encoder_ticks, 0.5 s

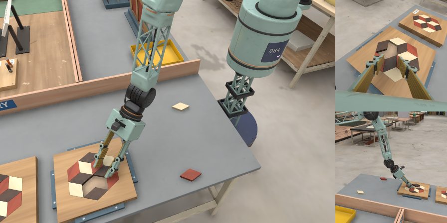R joints 71 72 93 -18 -29 7, 407 -946 55, 35 -58 -73, -86 -52 0, 56. Torso joints 345. Base. Camera 892 -891 928, -60 25 -76, 34 94 5
2857,2871,3111,1848,1718,2123,56,345,0,0,2048

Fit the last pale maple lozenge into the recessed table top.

2850,2840,3172,1920,1690,2090,70,345,0,0,2048
